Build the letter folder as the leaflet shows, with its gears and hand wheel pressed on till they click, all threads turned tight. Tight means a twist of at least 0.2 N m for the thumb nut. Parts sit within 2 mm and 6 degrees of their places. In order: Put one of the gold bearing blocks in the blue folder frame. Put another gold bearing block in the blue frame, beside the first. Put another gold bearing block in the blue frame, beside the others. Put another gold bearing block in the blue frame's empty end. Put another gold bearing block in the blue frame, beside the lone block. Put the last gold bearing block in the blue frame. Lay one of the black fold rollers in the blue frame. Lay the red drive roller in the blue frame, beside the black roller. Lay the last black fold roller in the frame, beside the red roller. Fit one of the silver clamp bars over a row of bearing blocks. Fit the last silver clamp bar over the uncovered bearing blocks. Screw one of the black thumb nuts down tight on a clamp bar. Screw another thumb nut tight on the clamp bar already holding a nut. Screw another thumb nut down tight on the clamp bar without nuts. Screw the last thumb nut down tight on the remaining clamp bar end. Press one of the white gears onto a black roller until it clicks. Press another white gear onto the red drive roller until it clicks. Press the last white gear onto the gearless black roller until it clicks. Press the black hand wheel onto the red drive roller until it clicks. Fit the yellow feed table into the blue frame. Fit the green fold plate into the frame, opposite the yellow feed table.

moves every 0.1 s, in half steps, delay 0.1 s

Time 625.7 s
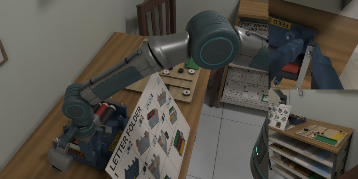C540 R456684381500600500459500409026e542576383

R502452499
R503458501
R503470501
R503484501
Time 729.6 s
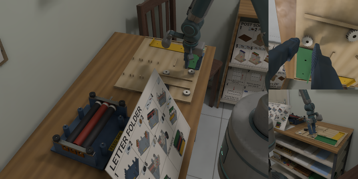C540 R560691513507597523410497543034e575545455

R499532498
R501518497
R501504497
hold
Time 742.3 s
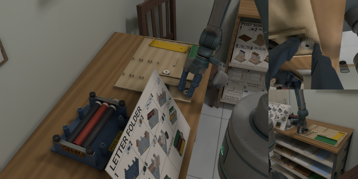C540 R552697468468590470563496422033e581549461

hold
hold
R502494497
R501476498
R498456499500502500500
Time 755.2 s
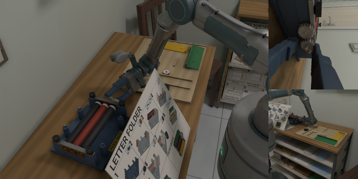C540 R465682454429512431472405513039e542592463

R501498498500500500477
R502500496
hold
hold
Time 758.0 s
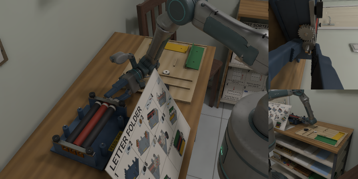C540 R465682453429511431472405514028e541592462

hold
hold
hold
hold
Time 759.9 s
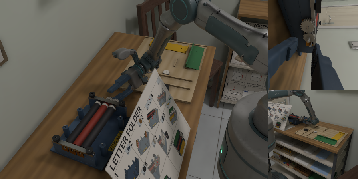C540 R468681460429512431471405513038e545591465

R552460543520516463500
R579480566529524441500
R598496587538532427500
R606506594542534419500
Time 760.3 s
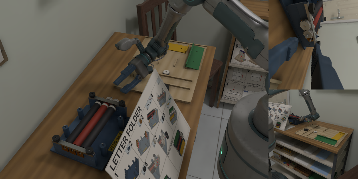C540 R476676468427535441451413508035e553573463

R611510597543536420500
R612508600544538425500
R611506600545540432500
R607502597546540439500
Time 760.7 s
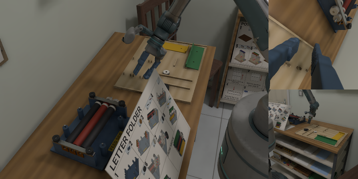C540 R498678487448581473415448506035e563551454

R593500585541536450500
R577500570538530459500
R569504561533528464500
R559514551533526467500
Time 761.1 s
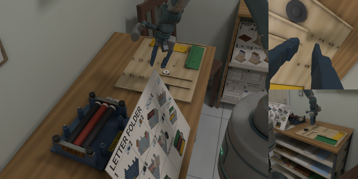C540 R519679505482598510404480521035e565543447

R550526543530526468500
R539536534528524472500
R526538525525520476500
R514536514521512483500
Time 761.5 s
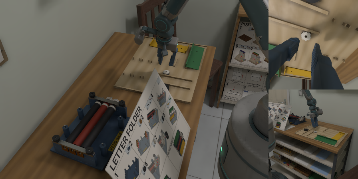C540 R529685514505596529407494536035e559548449

R504522505513506490500
hold
hold
hold
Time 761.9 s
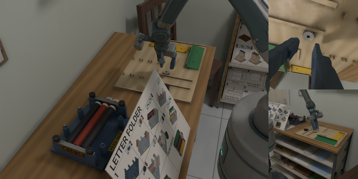C540 R530689515512593536408497539035e556551449

R503500497500502500500
R505504496
R505516496
R503530497
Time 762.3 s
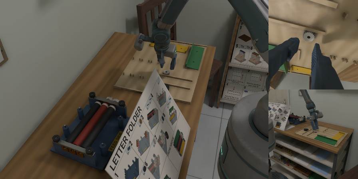C540 R530691515512593535408497540035e556552450

R501536497
R501534497
R501518497
hold
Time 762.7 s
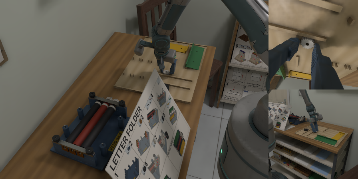C540 R530697515513593535408497540035e554556452

hold
R501498497501500502481
hold
R501498497500500500500
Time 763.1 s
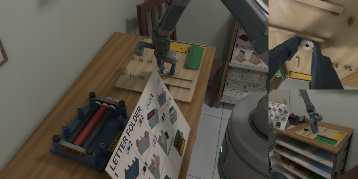C540 R530697515512593536408496540035e554557452

hold
hold
hold
R501486497
R501464497
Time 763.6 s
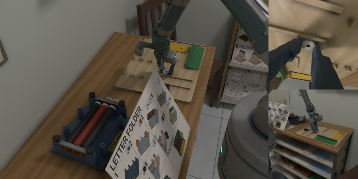C540 R530697515512593535408497540029e554556452

R491446491494496507500
R475442474485488516500
R461448462477482523500
R456464458474480526500
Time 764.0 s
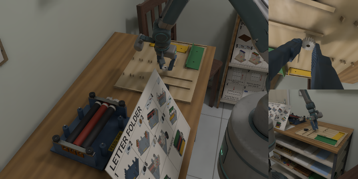C540 R528689513507595532407494537029e557550449

R455482458473480528500
R454492458472480528500
R453492457474478528500
R448490450471476533500
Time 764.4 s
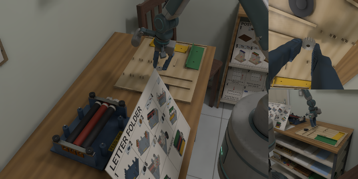C540 R519685505486598514405483526029e562546448

R437488437465472542500
R425484427458468551500
R411480415454462561500
R399474408449460572500
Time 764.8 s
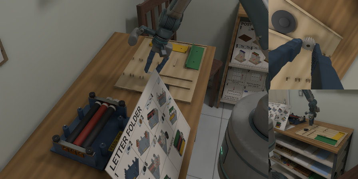C540 R504682492457589483410459513029e563551454

R393470402448460580500
R396468402450462583500
R408476409454468579500
R421488417461474570500
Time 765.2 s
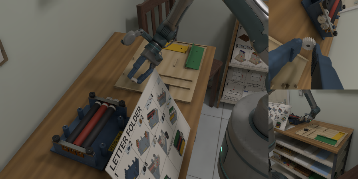C540 R484677473431546445439422511029e556571464

R443506434471482552500
R464520453482490532500
R484518473492496514500
R495508487497498505500
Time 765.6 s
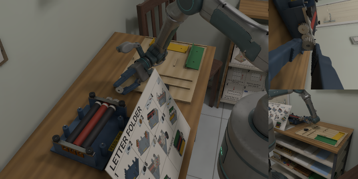C540 R473679462428513431464409520029e548589467

hold
hold
hold
R480506503
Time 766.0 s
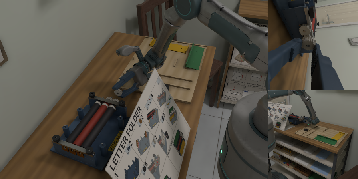C540 R473679462429512431465409520029e548590467

R457514510497502501500
R441516506
R440512498497504501500
R453504487
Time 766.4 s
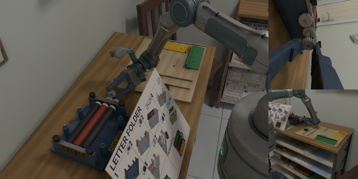C540 R464682463429511431465409522029e545596466

R470500480
R488496483
hold
hold
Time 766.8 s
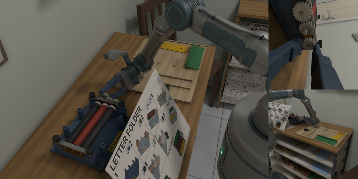C540 R459683460428510432466409523029e541598463

R501498498
hold
hold
R499496493503500504500
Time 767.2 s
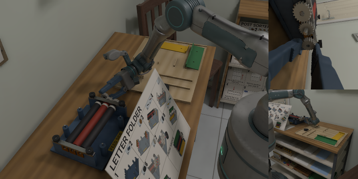C540 R459683460428510432466409523029e541598463

R497494487504500509500
R495494482
R495496484
R496498489
